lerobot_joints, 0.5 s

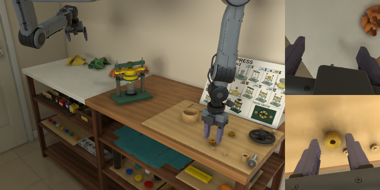R joints 29 70 -123 82 2 -10 -49, 76 -529 42, 0 0 -100, -50 -87 0, 45. L joints 12 10 -2 94 3 -73 18, 607 324 320, 54 16 -83, 31 -95 2, 94. Torso joints 781. Base. Camera -896 -480 648, 89 23 -40, 24 -97 -2
{"right_j1.pos": 29.1, "right_j2.pos": 69.7, "right_j3.pos": -123.2, "right_j4.pos": 81.8, "right_j5.pos": 2.3, "right_j6.pos": -9.5, "right_j7.pos": -49.5, "right_grip.pos": 48, "left_j1.pos": 11.9, "left_j2.pos": 9.5, "left_j3.pos": -2.3, "left_j4.pos": 94.3, "left_j5.pos": 3.2, "left_j6.pos": -73.4, "left_j7.pos": 18.5, "left_grip.pos": 100, "t1.pos": 781.4, "forward.pos": 0.0, "left.pos": 0.0, "turn_left.pos": 0.0}

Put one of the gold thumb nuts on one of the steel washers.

{"right_j1.pos": 27.3, "right_j2.pos": 66.8, "right_j3.pos": -122.8, "right_j4.pos": 78.0, "right_j5.pos": 3.1, "right_j6.pos": -8.6, "right_j7.pos": -48.2, "right_grip.pos": 48, "left_j1.pos": 11.9, "left_j2.pos": 9.5, "left_j3.pos": -2.3, "left_j4.pos": 94.3, "left_j5.pos": 3.2, "left_j6.pos": -73.4, "left_j7.pos": 18.5, "left_grip.pos": 100, "t1.pos": 781.4, "forward.pos": 0.0, "left.pos": 0.0, "turn_left.pos": 0.0}
